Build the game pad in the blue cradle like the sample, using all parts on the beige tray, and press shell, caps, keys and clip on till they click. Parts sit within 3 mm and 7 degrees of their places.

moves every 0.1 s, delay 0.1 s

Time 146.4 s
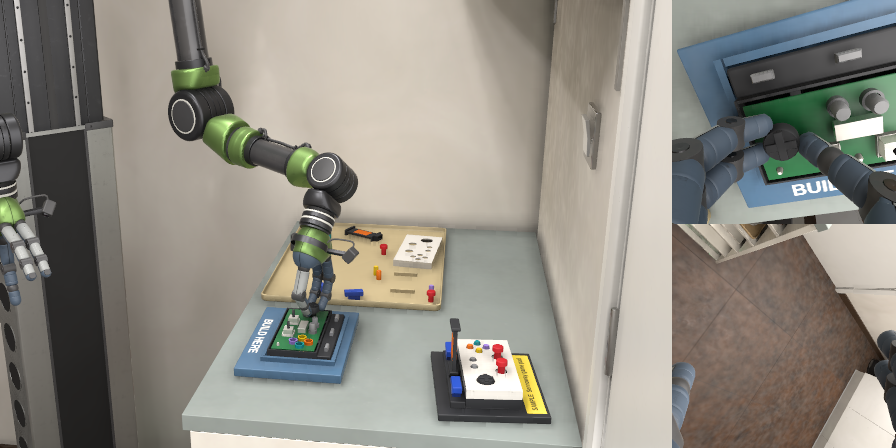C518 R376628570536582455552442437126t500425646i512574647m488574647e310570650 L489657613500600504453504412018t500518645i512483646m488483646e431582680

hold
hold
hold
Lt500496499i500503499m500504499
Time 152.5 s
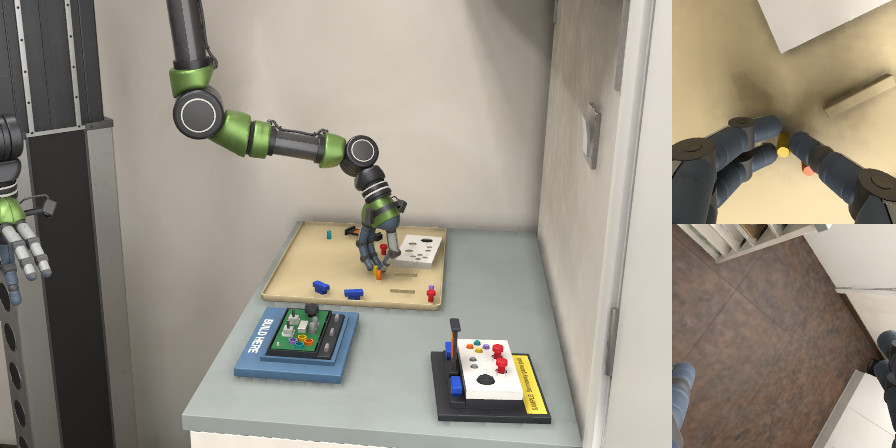C518 R376628570536582455552442437126t500425646i512574647m488574647e310570650 L523665685497600504571505430006t500512646i512490647m488489647e431582685

Lt500496500m500505499
Lt500495499m500506498
Lm500507498
Lm500508497
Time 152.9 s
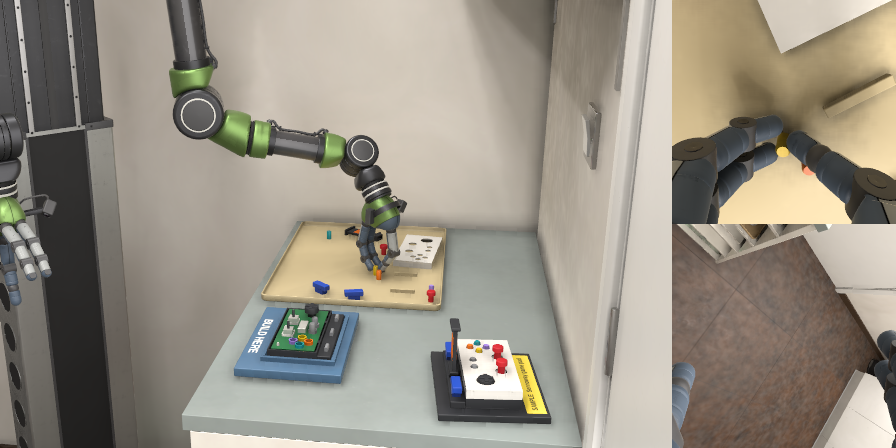C518 R376628570536582455552442437126t500425646i512574647m488574647e310570650 L523665685497600504571505430004t500511646i512490647m488489647e431582685

Lt500496497m500509496
hold
hold
hold
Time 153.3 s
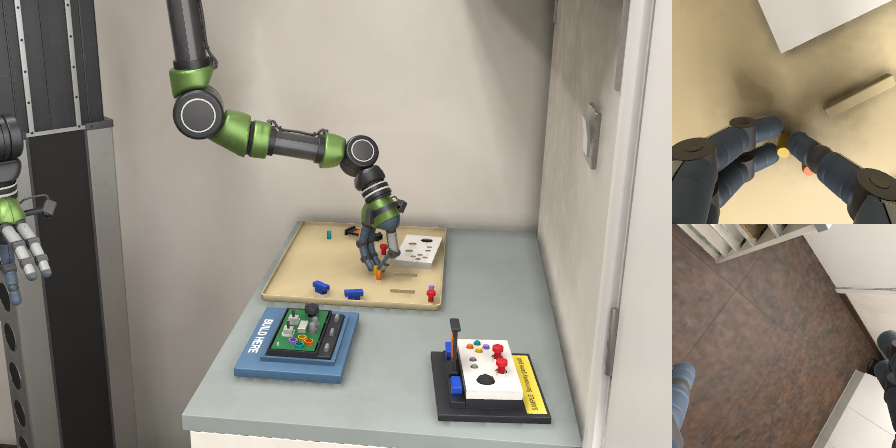C518 R376628570536582455552442437126t500425646i512574647m488574647e310570650 L523665685497600504571505430004t500511645i512490647m488490647e431582685

hold
L499488500
L499476499
L497464495500502500500
L494460487499503501500
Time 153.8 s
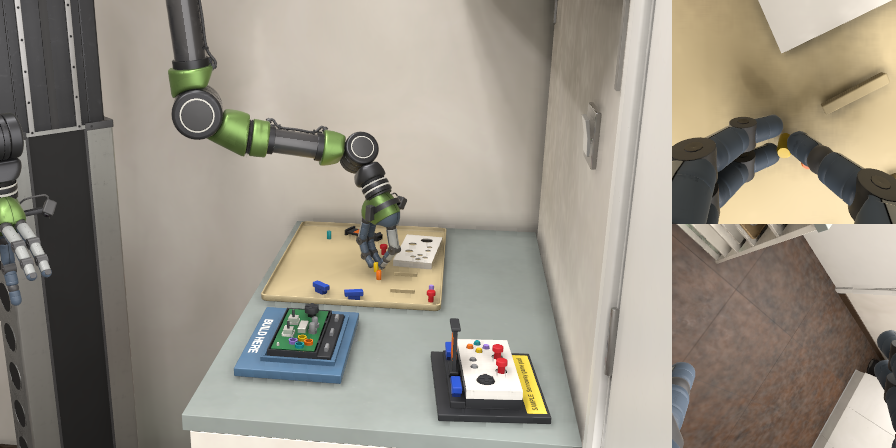C518 R376628570536582455552442437126t500425646i512574647m488574647e310570650 L523660684497600504571505430004t500511645i512490647m488491647e428582685

L489460473498507501500
L485462459497511502500
L480467446496516502500
L478473438495518503500
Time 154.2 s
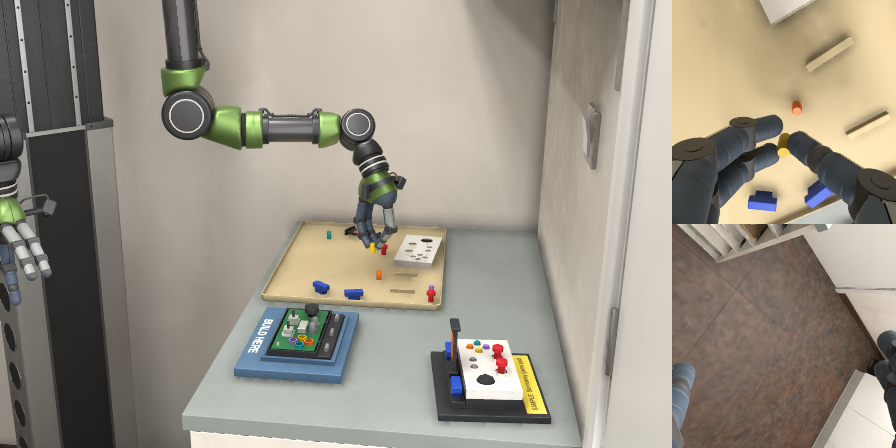C518 R376628570536582455552442437126t500425646i512574647m488574647e310570650 L519647674496600502564504423004t500511645i512490647m488491647e424582685

L476480433495520503500
L475485430495520504500
L474489429495521504500
L475493429494521505500
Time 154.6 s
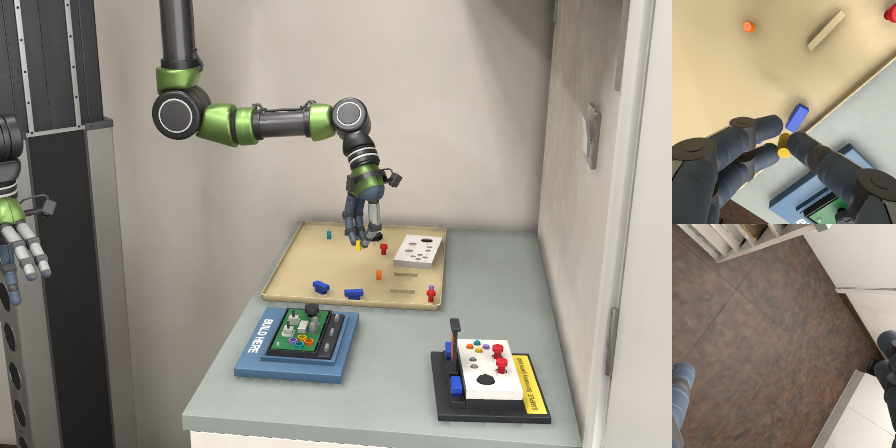C518 R376628570536582455552442437126t500425646i512574647m488574647e310570650 L511640651492600498545502410004t500511645i512490647m488491647e423582685

L475497429495521505500
L475501428495521505500
L475504428495521505500
L474508428495521506500
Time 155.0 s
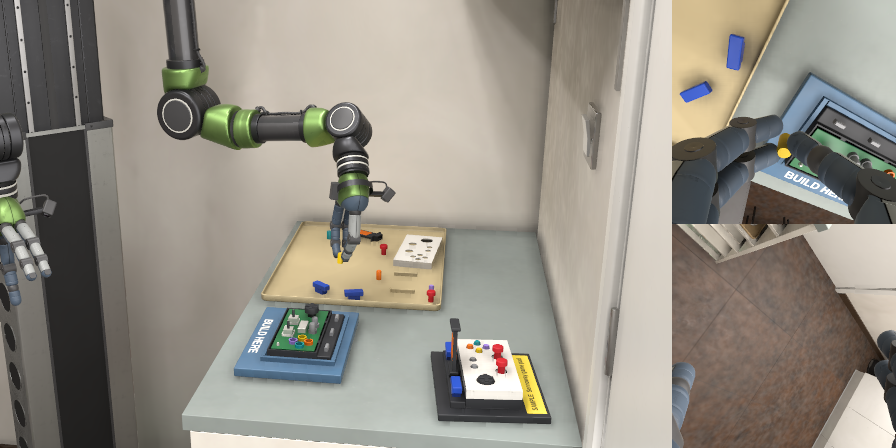C518 R376628570536582455552442437126t500425646i512574647m488574647e310570650 L502639627486599497521499402004t500511645i512491647m488491647e429582683

L475512429496521506500
L476517431497520506500
L478522438497518505500
L481527446497515504500
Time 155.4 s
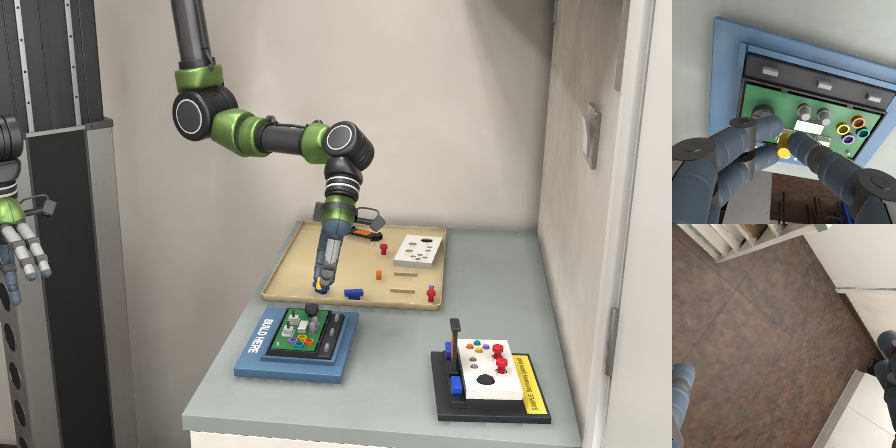C518 R376628570536582455552442437126t500425646i512574647m488574647e310570650 L493643603479598498496497400004t500511645i512491647m488491647e439580673

L486530461498510503500
L491530475498506502500
L495521488
L498510496499501500500
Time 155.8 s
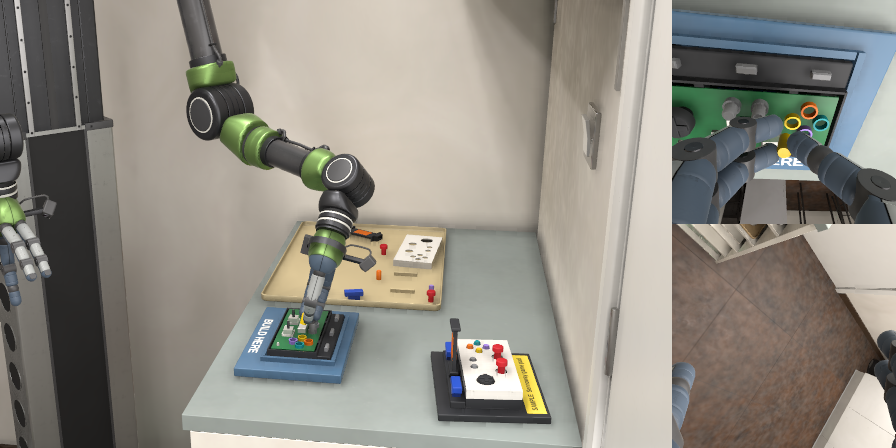C518 R376629570536582455552442437126t500425646i512574647m488574647e310570650 L488653590475597499484495401004t500511645i512491647m488491647e445578666

hold
hold
hold
L500500501
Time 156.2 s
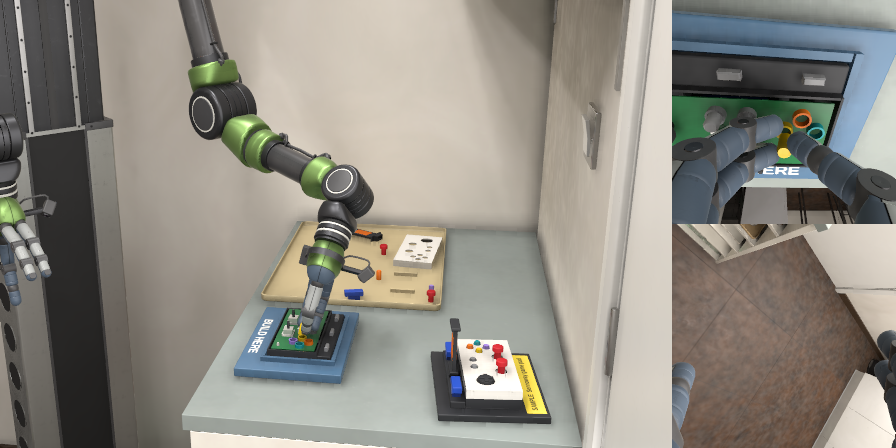C518 R376628570536582455552442437126t500425646i512574647m488574647e310570651 L488655589475597498484494401004t500511645i512491647m488491647e445578665

L500501501
L500502501
L500502501
L500502501
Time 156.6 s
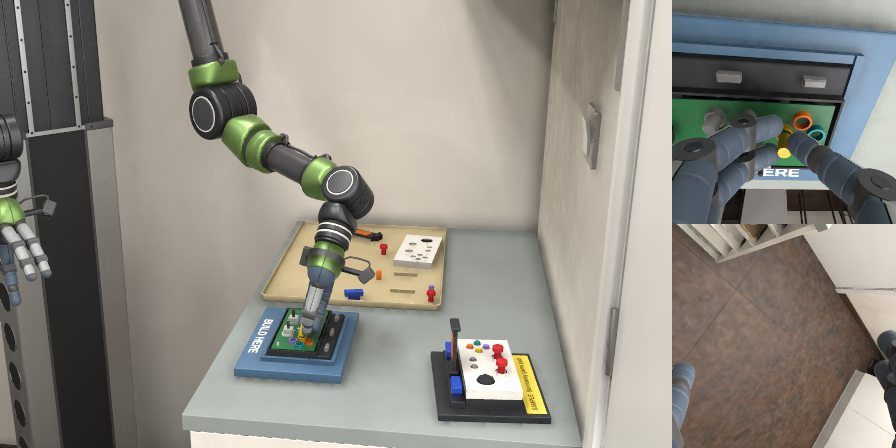C518 R376628570536582455552442437126t500425646i512574647m488574647e310570650 L488656589475597498484494401004t500511645i512491647m488491647e445578665

L500502501
hold
L501501501
L499500500502500494500
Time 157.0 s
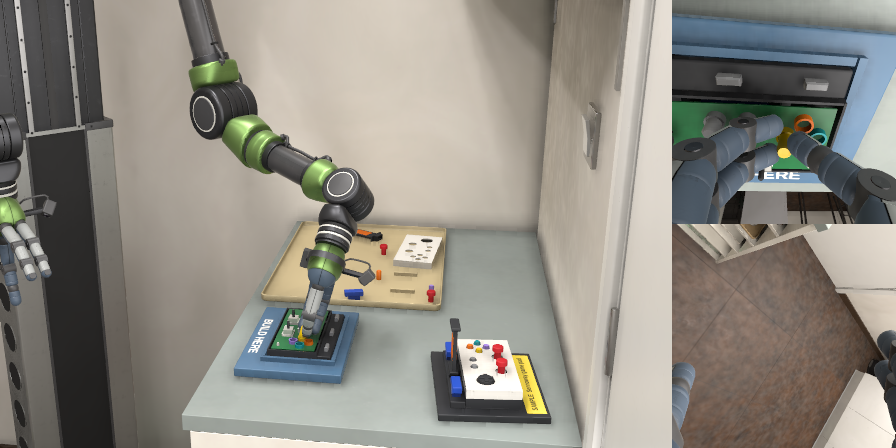C518 R376628570536582455552442437126t500425646i512574647m488574647e310570650 L488656590475597498484494401004t500511645i512491647m488491647e446578665

L497499500505500488500
L494499499507500484500
L494499499507500484500
L495499499505500487500
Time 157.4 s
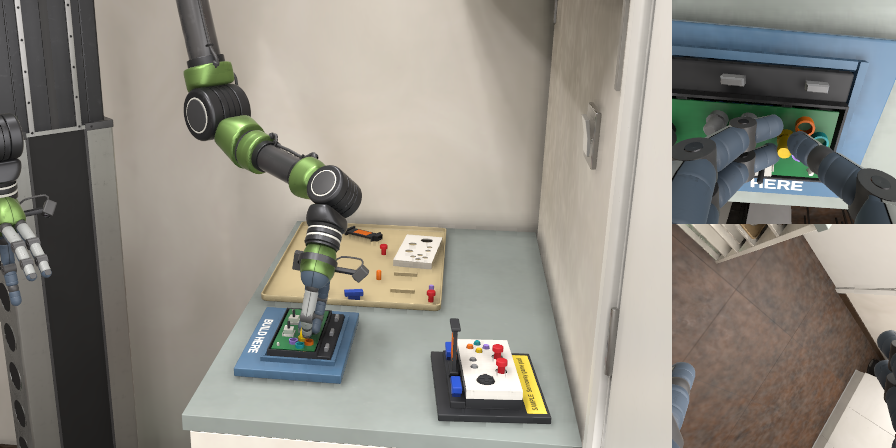C518 R376628570536582455552442437126t500425646i512574647m488574647e310570651 L488656589490599505484503401004t500511645i512491647m488491647e441579667

L497500499503500491500
hold
hold
L499500501500500499500
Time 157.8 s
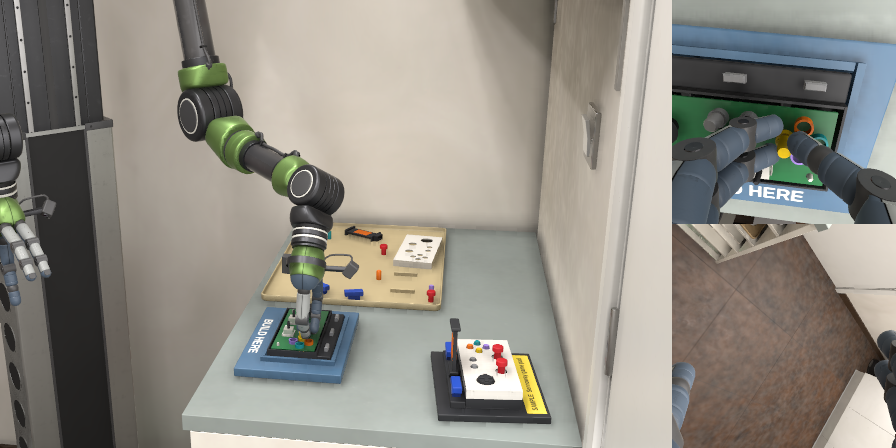C518 R376628570536582455552442437126t500425646i512574647m488574647e310570650 L487656589498600508484507402004t500511645i512491647m488491647e439580668

hold
hold
hold
Lt500500501m500499500
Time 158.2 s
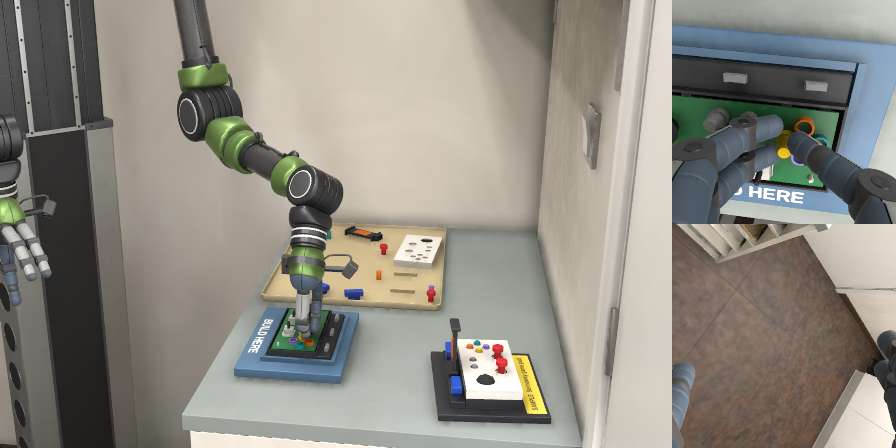C518 R376628570536582455552442437126t500425646i512574647m488574647e310570650 L487657589499600508484507402004t500511645i512491647m488491647e438580668

Lt500499500m500501500
Lt500501500i500498500m500499500
Lt500503499i500497500m500498500
Li500496500
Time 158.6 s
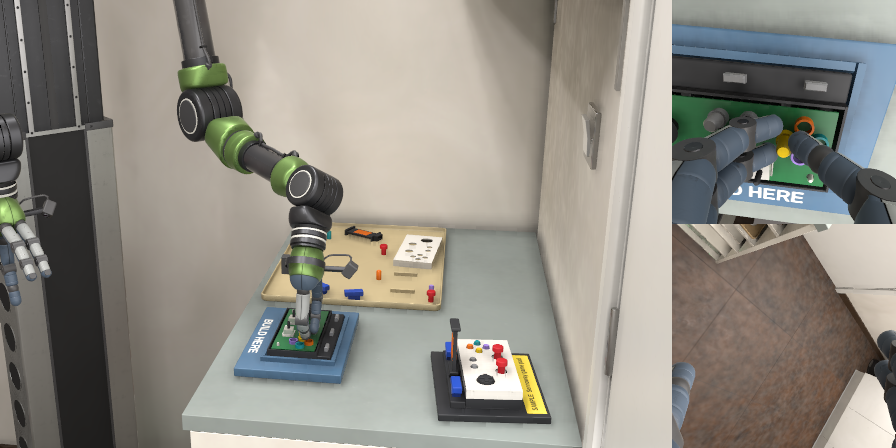C518 R376628570536582455552442437126t500425646i512574647m488574647e310570650 L487657589498600508484507402007t500513645i512489647m488488647e438580668

hold
Lt500501500i500497500m500498500
hold
Li500499500
Lt500501501
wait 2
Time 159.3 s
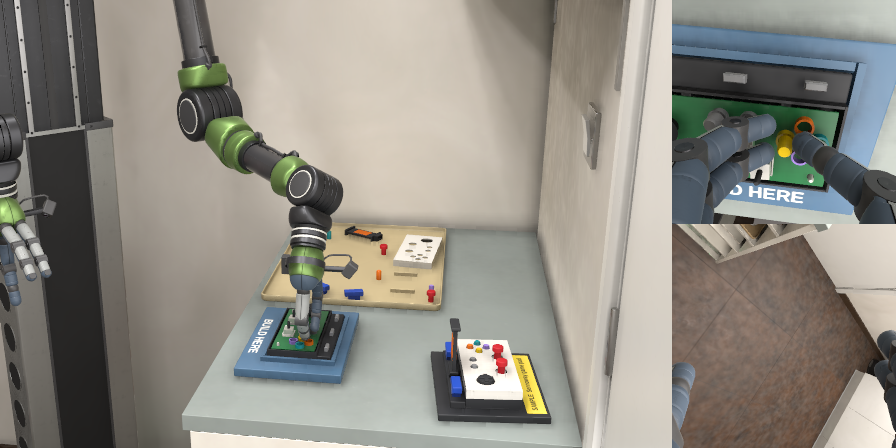C518 R376628570536582455552442437126t500425646i512574647m488574647e310570650 L487657589498600508484507402013t500516646i512486647m488486647e438580668

L500497501
L500493501
L500488501
L499481500
L499481500
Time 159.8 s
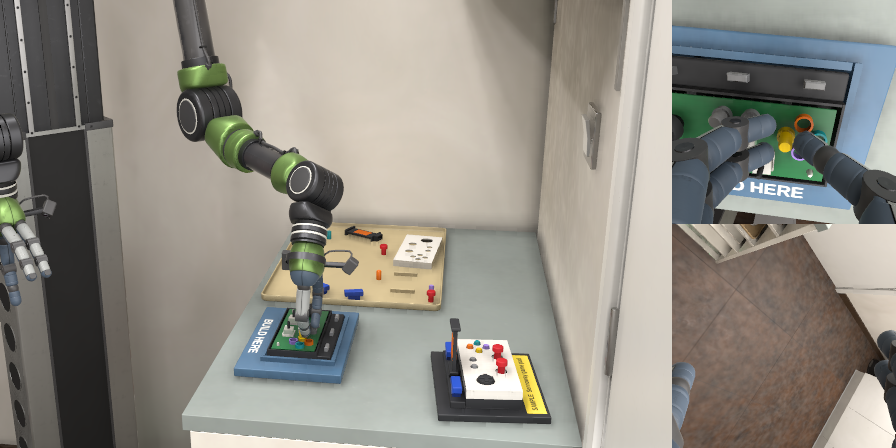C518 R376628570536582455552442437126t500425646i512574647m488574647e310570650 L487653589498600508484507401013t500516646i512486647m488486647e438580669

hold
hold
hold
hold
L504490512500498500500i500499500m500499500
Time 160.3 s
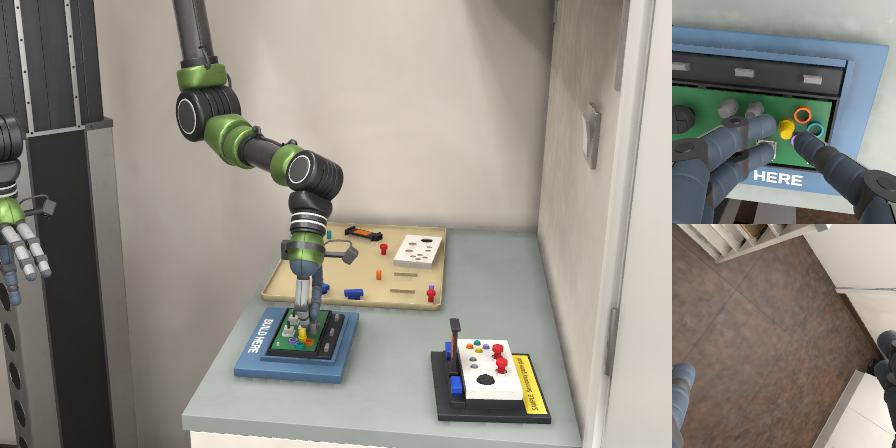C518 R376628570536582455552442437126t500425646i512574647m488574647e310570650 L487650589499600508484507401013t500516646i512486647m488486647e438580669

L509483525500495500500
L516480542500490500500
L521483555500487500500
L525488564500484499500
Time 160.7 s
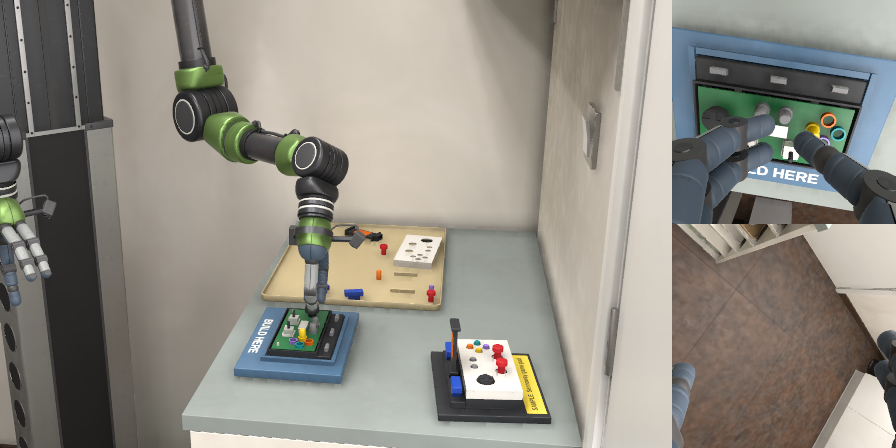C518 R376628570536582455552442437126t500425646i512574647m488574647e310570651 L492645600498600507494507400014t500516646i512485647m488485647e434581676

L527492569500483499500
L528495571500482499500
L528497571500482499500
L528500571500482499500
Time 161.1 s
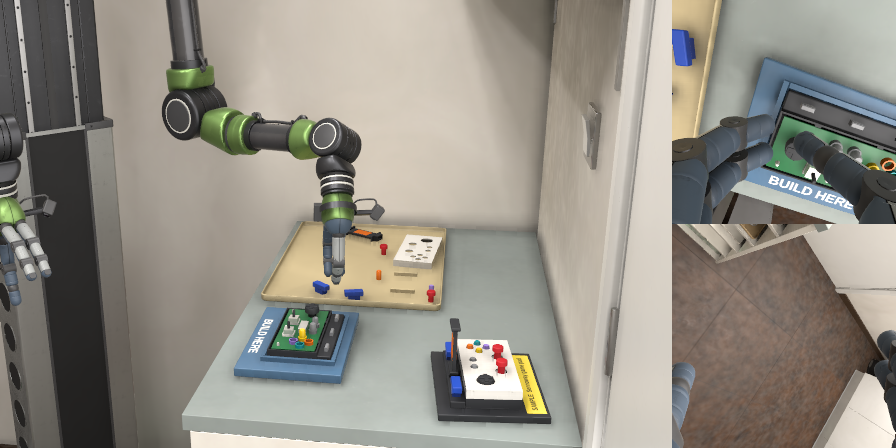C518 R376628570536582455552442437126t500425646i512574647m488574647e310570650 L502642624497600506515506401014t500516646i512485647m488485647e428582683

L528502572500482499500
L528505572501482499500
L528507572501482498500
L528511570501482498500
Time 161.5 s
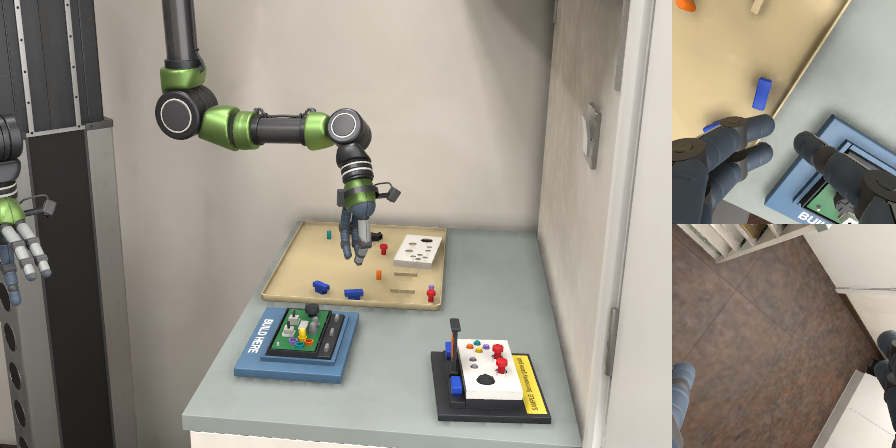C518 R376628570536582455552442437126t500425646i512574647m488574647e310570650 L512644649497600504536505407014t500516646i512485647m488485647e425582685

L527514569501483499500
L525519564501484499500
L523523557501486499500
L517527543501490499500
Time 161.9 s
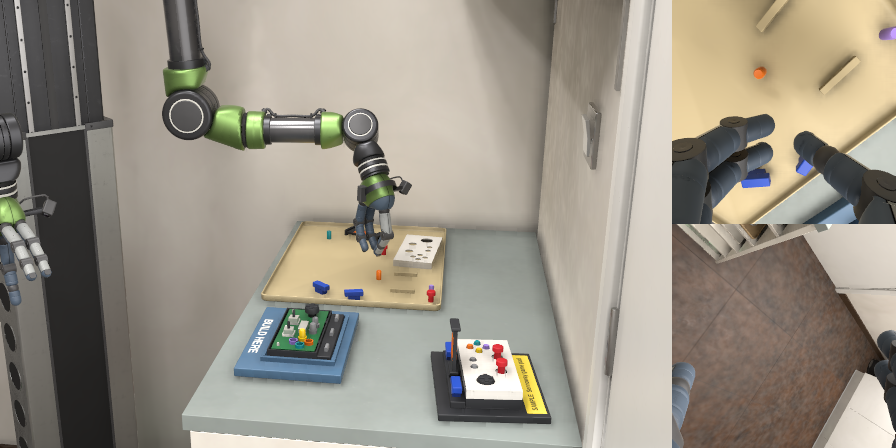C518 R376628570536582455552442437126t500425646i512574647m488574647e310570650 L521650671497600504553505415014t500516646i512485647m488485647e428582685

L512527528501494499500
L505519515
L502509506
hold
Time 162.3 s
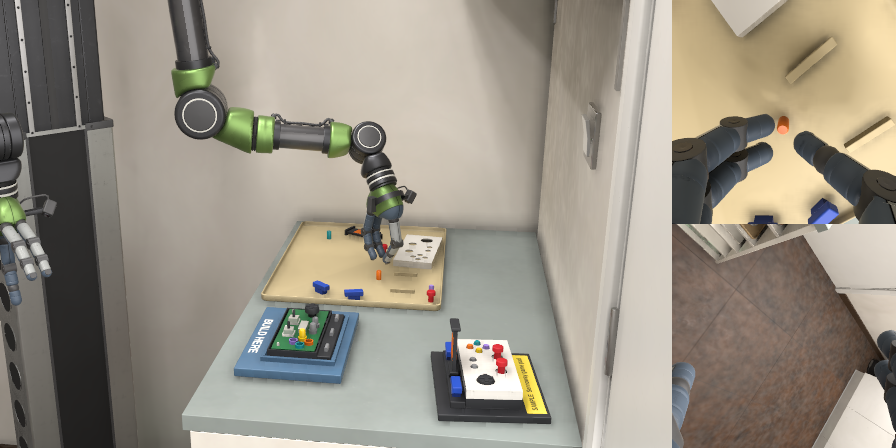C518 R376628570536582455552442437126t500425646i512574647m488574647e310570650 L525657678497600504558505418014t500516646i512485647m488485647e432582685

hold
hold
hold
L499506500
L499512501
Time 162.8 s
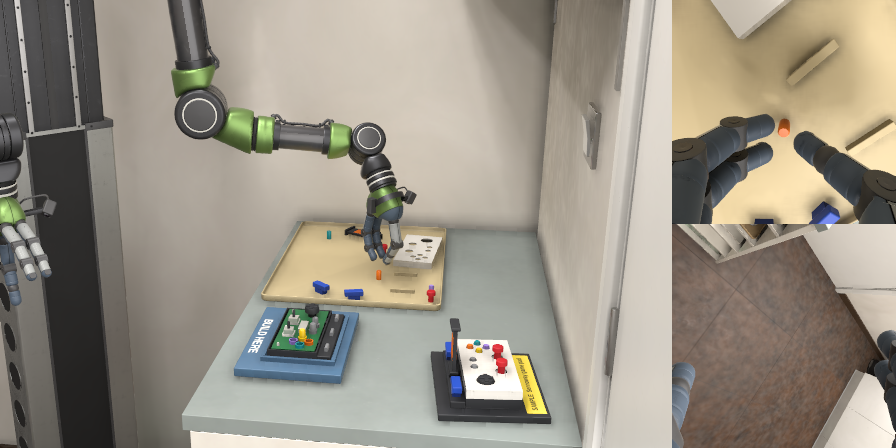C518 R376628570536582455552442437126t500425646i512574647m488574647e310570650 L525658678497600504558505418014t500516646i512485647m488485647e432582685

L498516501
L499516501
L499513501
L499510501
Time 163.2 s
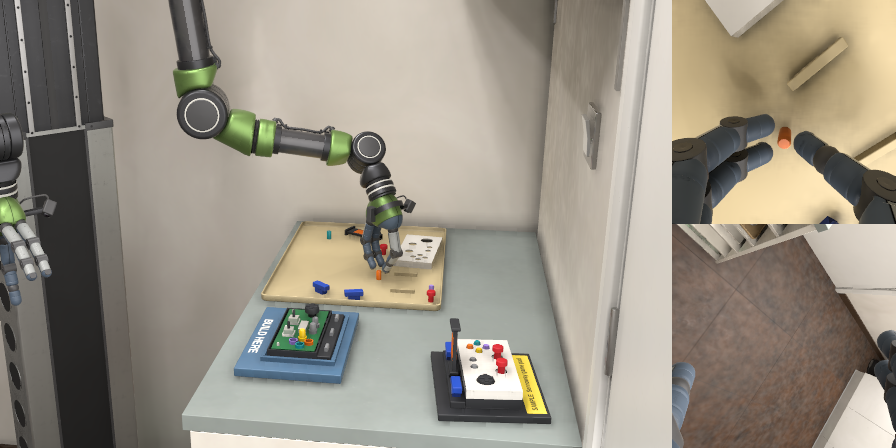C518 R376628570536582455552442437126t500425646i512574647m488574647e310570650 L524663678497600504557505418014t500516646i512485647m488485647e433582685

hold
L499502500
hold
hold
hold
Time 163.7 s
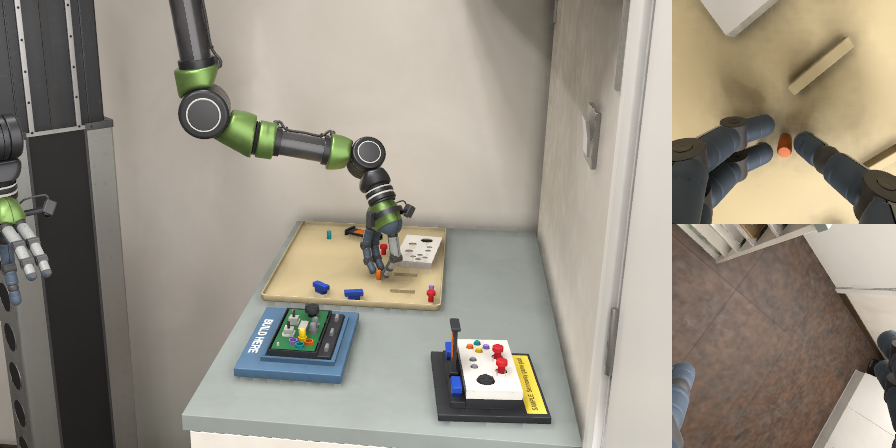C518 R376628570536582455552442437126t500425646i512574647m488574647e310570650 L524665678497600504558505418014t500516646i512485647m488485647e434582685

Lt500495500i500506500m500505500
hold
Li500505500
hold
Lt500498499m500503499
